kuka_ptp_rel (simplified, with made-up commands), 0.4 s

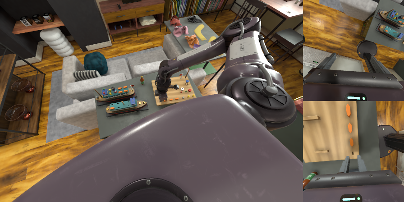R joints 83 59 -123 112 -54 -17 70, 355 -263 80, 0 0 -100, -93 36 0, 24. L joints 12 139 3 118 -77 50 120, 347 383 500, 0 0 -100, 0 -100 0, 110. Torso joints 874. Base. Head -31 65. Camera 106 -33 745, 36 -22 -90, -52 -85 0

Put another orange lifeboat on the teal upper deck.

R: PTP_REL {A1 -2.75, A2 4.80, A3 -2.04, A4 -2.93, A5 5.31, A6 -0.07, A7 -8.36}
L: PTP_REL {A1 -0.11, A2 0.02, A3 0.08, A4 -0.04, A5 0.03, A6 0.01, A7 0.05}
